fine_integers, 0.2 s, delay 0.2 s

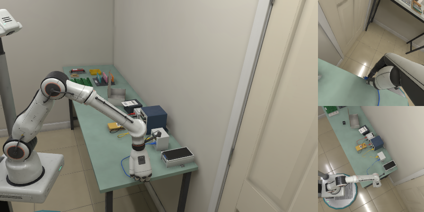R 638 70 33, -6 43 -90, 29 -86 -42, 0, tips 23 65 176, 24 86 179, 9 64 89, -14 61 80, -31 59 73. Base. Camera 654 -966 962, 3 90 -44, 100 1 9
63784,6965,3333,-26649,-4127,-108,0,2265,6455,17643,2412,8592,17854,945,6430,8887,-1409,6136,7982,-3095,5903,7252,0,0,0

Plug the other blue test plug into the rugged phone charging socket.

63617,7269,2751,-26649,-4127,-104,0,2644,10420,15609,2918,4573,15939,946,6432,8877,-1428,6175,7946,-3041,5899,7257,-5,2,0
